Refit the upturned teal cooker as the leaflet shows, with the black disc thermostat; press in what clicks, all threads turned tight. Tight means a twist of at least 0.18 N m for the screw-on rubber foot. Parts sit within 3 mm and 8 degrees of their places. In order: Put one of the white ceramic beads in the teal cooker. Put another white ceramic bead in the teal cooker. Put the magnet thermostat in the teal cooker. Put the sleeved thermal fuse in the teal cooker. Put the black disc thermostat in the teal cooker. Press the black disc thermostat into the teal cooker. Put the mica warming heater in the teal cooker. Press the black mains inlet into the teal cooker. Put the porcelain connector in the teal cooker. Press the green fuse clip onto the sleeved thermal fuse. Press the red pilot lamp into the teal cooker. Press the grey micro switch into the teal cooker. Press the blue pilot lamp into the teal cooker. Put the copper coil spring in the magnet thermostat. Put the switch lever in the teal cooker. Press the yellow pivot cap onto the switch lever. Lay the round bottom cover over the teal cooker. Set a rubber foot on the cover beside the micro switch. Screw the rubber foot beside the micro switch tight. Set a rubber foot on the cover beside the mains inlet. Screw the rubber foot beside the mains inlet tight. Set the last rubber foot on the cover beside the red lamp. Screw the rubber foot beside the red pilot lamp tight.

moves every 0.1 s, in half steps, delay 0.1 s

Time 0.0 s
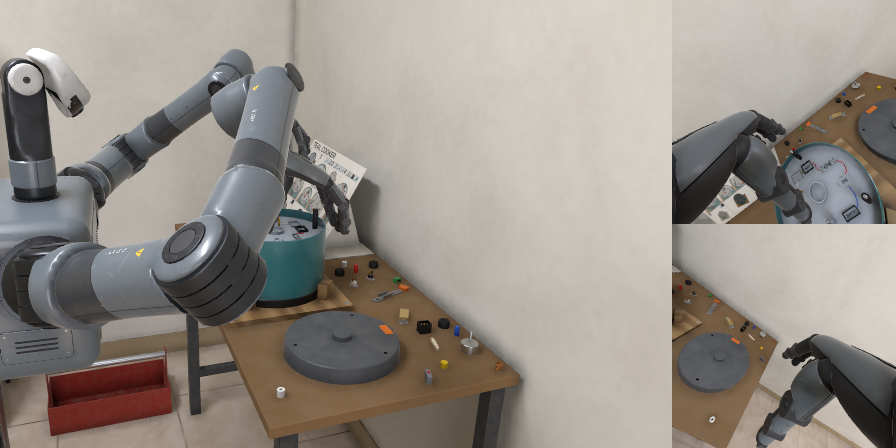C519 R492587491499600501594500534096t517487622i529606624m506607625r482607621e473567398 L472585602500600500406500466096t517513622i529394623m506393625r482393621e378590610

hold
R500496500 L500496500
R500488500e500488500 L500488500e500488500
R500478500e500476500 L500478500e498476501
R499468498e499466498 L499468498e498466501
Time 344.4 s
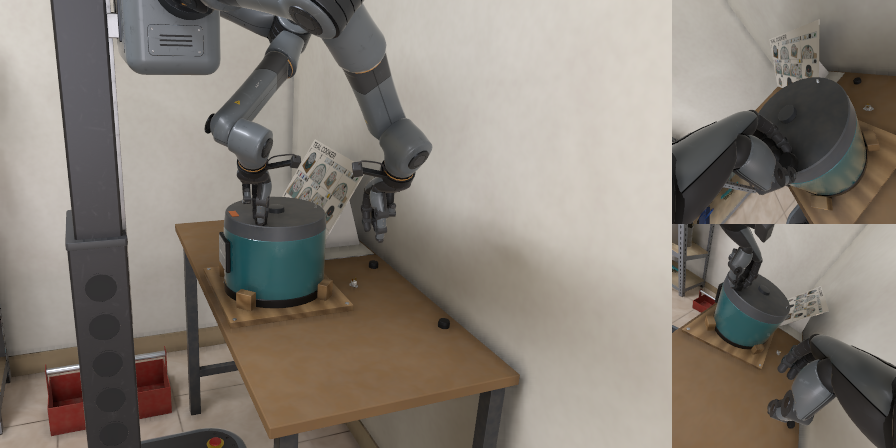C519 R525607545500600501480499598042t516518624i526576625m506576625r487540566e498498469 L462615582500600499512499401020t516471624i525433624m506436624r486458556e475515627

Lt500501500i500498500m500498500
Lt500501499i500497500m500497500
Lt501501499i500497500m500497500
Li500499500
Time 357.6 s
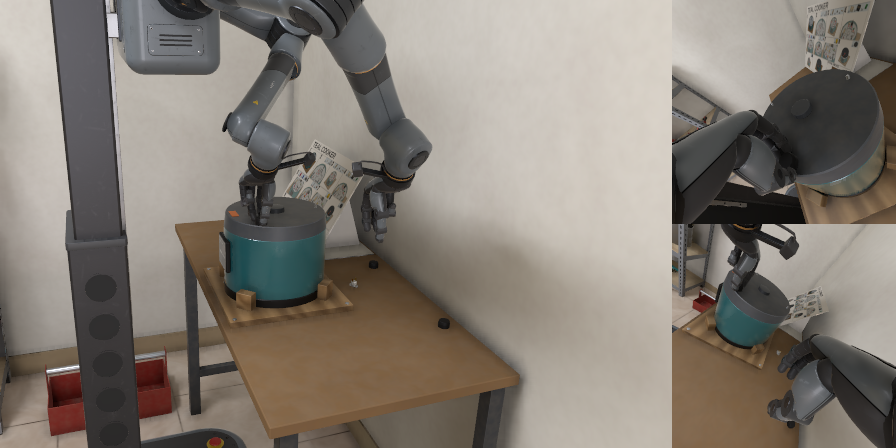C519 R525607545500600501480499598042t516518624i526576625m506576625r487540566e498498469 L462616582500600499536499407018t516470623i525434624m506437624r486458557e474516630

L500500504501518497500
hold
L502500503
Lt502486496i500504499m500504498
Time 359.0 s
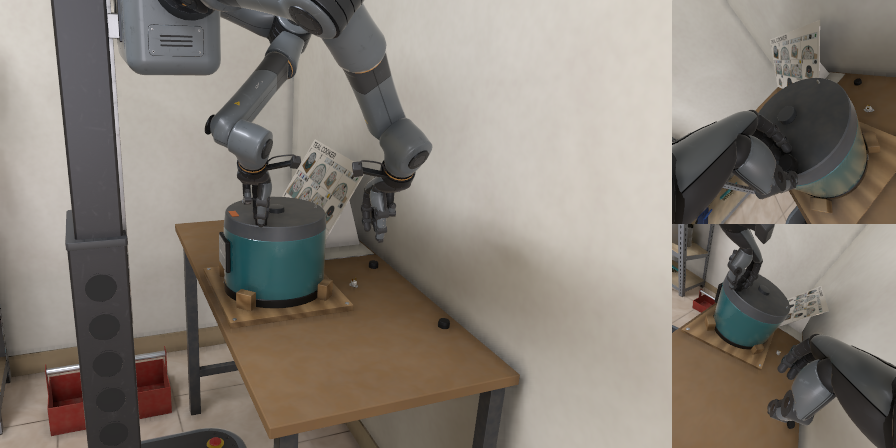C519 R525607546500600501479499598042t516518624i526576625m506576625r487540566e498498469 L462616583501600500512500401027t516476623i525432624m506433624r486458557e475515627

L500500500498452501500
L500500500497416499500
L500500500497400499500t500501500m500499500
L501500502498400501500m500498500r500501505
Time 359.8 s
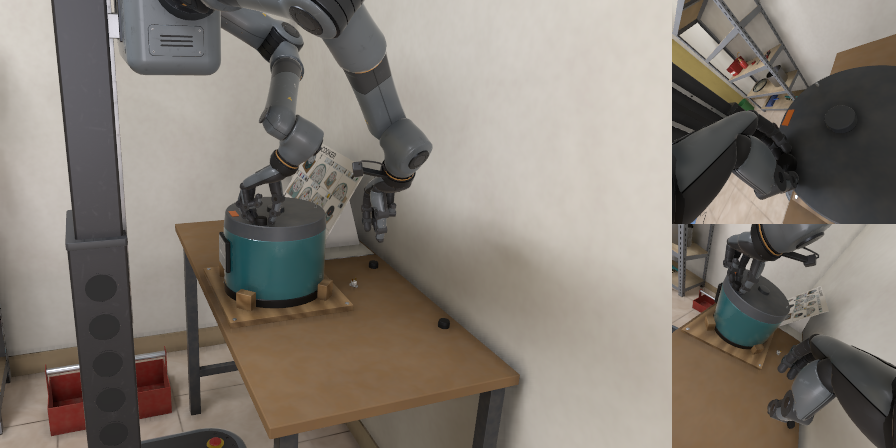C519 R525607546500600501480499598042t516518624i526576625m506576625r487540566e498498469 L463615583501600499599499488028t516476624i526431624m506431624r487459563e464525650

L498500501500400500500
L498500501497400499500
L498500501497400499500e433504577
L497500502499400498500
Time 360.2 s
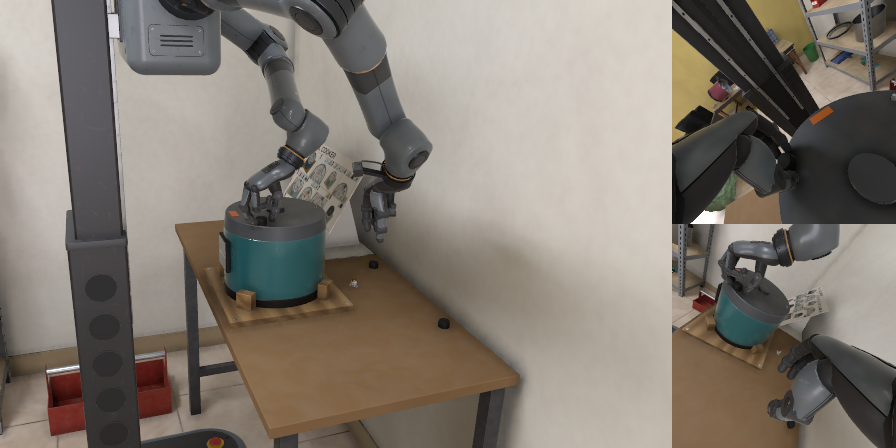C519 R525607546500600501480499598042t516518624i526576625m506576625r487540566e498498469 L462615583500600500580500561028t516476624i526431624m506431624r487460566e452526667

L498500501499398498500
L497502499499398498500
L497500499499400498500e380538539
L497500499499400498500i500501500m500501500
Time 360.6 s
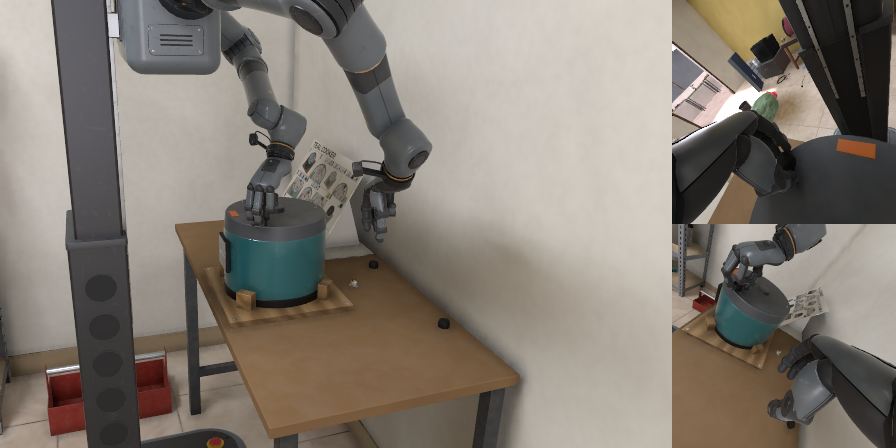C519 R525607546500600501480499598042t516518624i526576625m506576625r487540566e498498469 L462615583500600500515500599029t516476624i526430625m506431624r487460566e431531678

L496500498498398497500
L498500497500398496500e319580453
L498500497501400497500
L499500498501408497500
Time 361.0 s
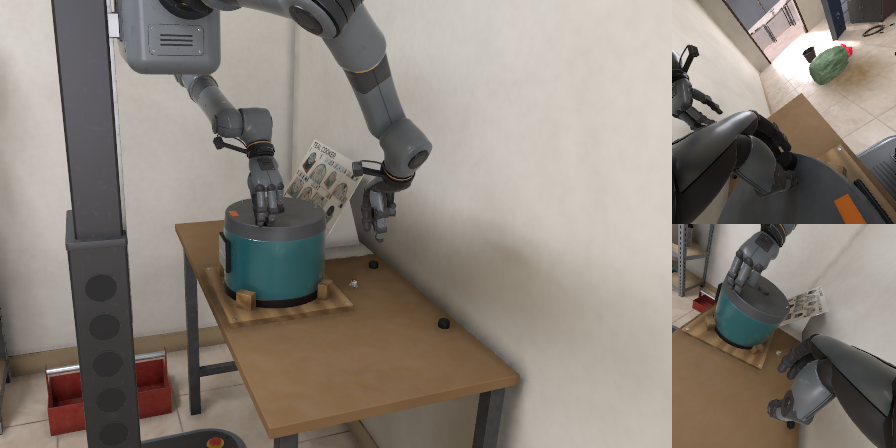C519 R525607546500600501480499598042t516518624i526576625m506576625r487540566e498498469 L462615583499600498441501581029t516476624i526430625m506431624r487460566e394547670

L500500500502446496500t501499499i500502500
L502500499503482498500
L503500501
Lt500497500i500501500m500499500
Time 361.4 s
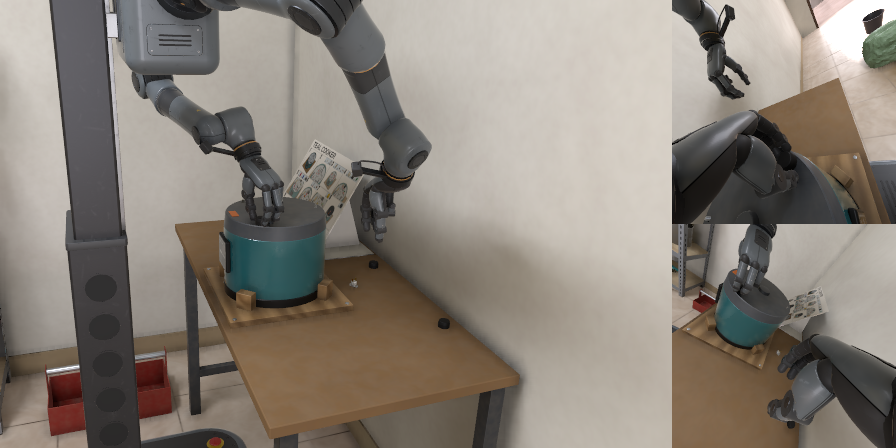C519 R525607545500600501480499598042t516518624i526576625m506576625r487540566e498498469 L462615583500600499423500564027t517475623i526431625m506431624r487460566e383551661

Lm500499500
Lt500497501i500501500
Lt500497500i500500499
Lt500496500
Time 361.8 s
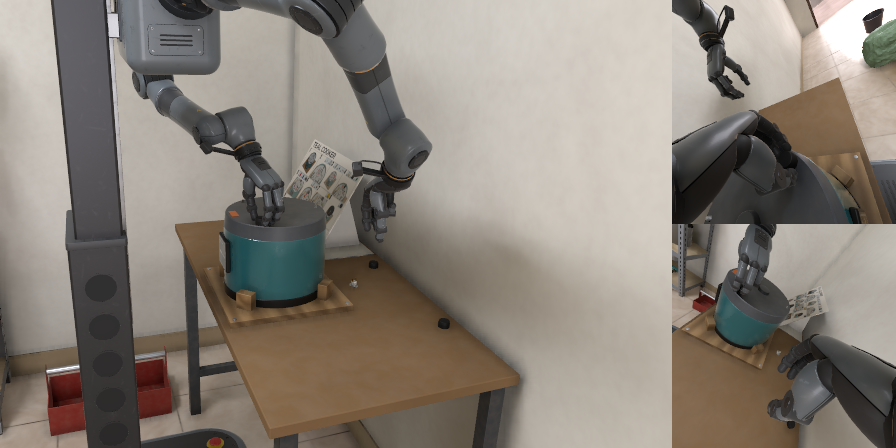C519 R525607546500600501480499598042t516518624i526576625m506576625r487540566e498498469 L462615583500600500423500564025t517472624i526430625m506430624r487460566e383551661

Lt500499500i500502500
Lt501489497i499508499m500506498r500500498
Lt501483495i499511498m500508498r500500497
Lm500507498r500500497
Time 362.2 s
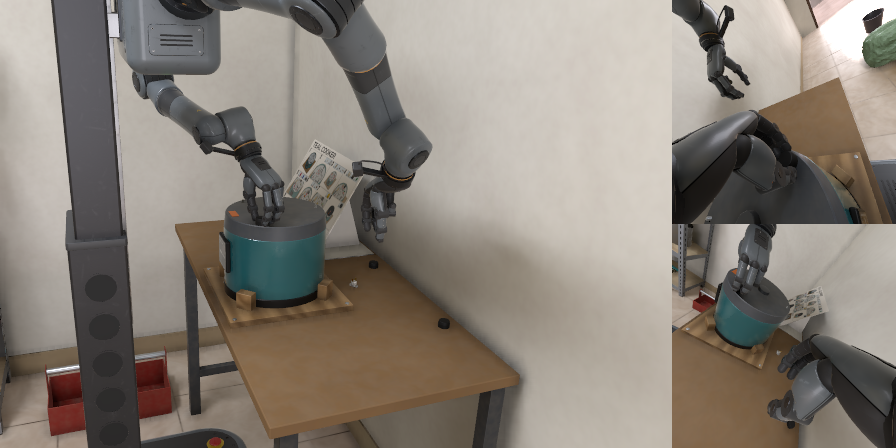C519 R525607546500600501480499598042t516518624i526576625m506576625r487540566e498498469 L462615583500600500423500564019t517469623i525432625m506434623r487460565e383551661

Lt501483494i499512497m500506498r500500497
L500500500500510500500t502479492i499513496m500508497r500500497
L502500499500548500500t503476491i499515496m500509497r500500497
L502500499500584500500r500500497
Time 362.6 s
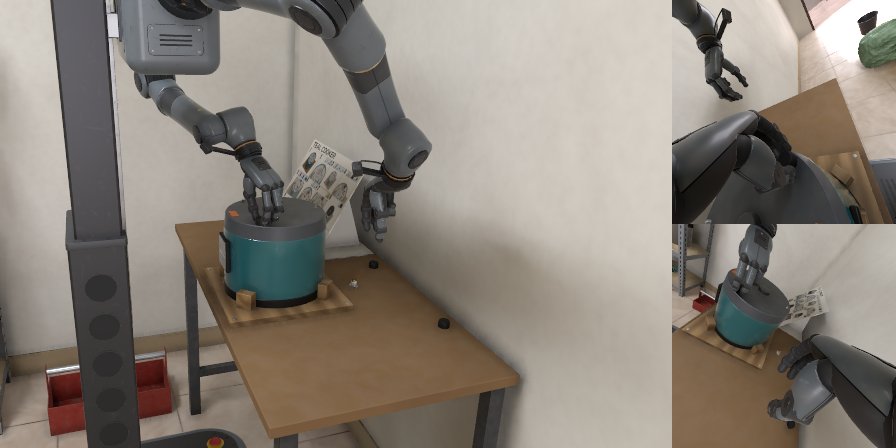C519 R524606546500600501479499598042t516518624i526576625m506576625r487540566e498498469 L462615583501600500434500575018t516468623i525432624m506434623r487460561e389548667

L503500501498598501500t504474489i499515495m500510496
L503500501499598503500t505469486i499518494m500513495r500499498
L500500500501600502500t506466484i498520493m500514494r500499498
L499500498501602502500e664424492
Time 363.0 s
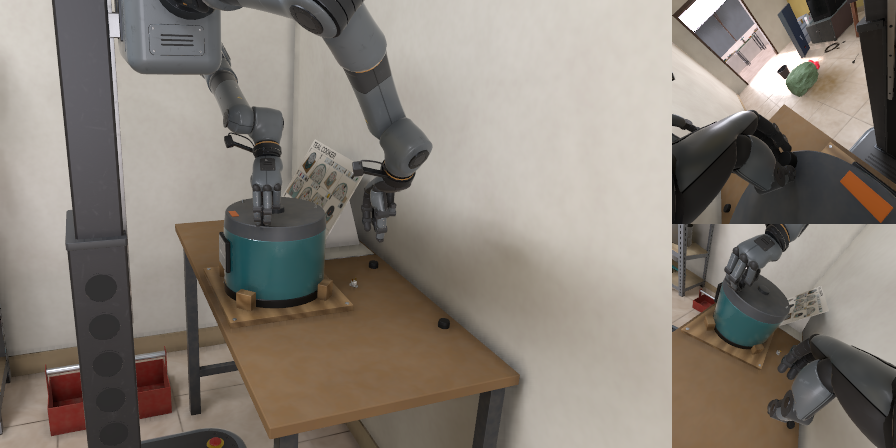C519 R525607546500600500480500598042t516518624i526576625m506576625r487540566e498498469 L462615583501600500493501600018t516467623i525432625m506434624r487459558e417537679

L500500500501602502500r500499499
L497500499499602503500
L497500499499602503500
L496500500501604502500
